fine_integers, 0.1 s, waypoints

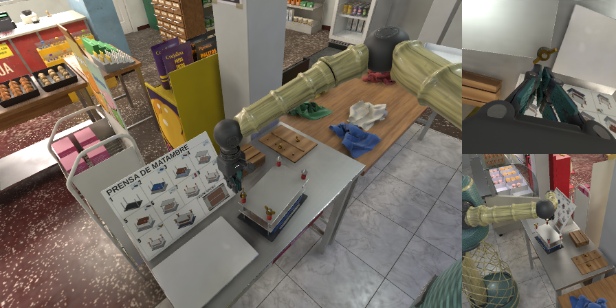R 733 -35 1034, -1 0 -100, 2 100 0, 4. Base. Camera 275 301 1722, 59 -43 -69, -65 -76 -8
73309,-3506,103430,-310,-31306,-65,438,0,0,0

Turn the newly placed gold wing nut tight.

73375,-2868,103367,-280,-31355,-38,3730,7,0,-12
